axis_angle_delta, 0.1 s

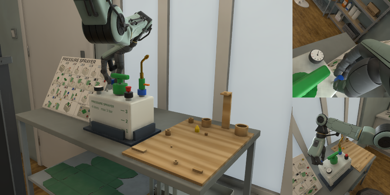R 81 591 197, 1 0 -100, -98 21 -1, 8, tips 19 43 149, 31 70 151, 8 71 150, -13 52 68. Base. Camera 301 -458 385, -7 97 -24, 100 7 -1

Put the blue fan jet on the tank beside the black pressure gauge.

position: 0.1 -0.1 -1.3; rotation: -0.26 0.96 0.04 0.5; gripper: 0.0; thumb: 0.2 0.9 -0.3; index: -0.1 -0.6 -0.2; middle: 0.0 -0.3 -0.1; ring: 0.0 0.0 0.0
base: 0.0 0.0 0.0
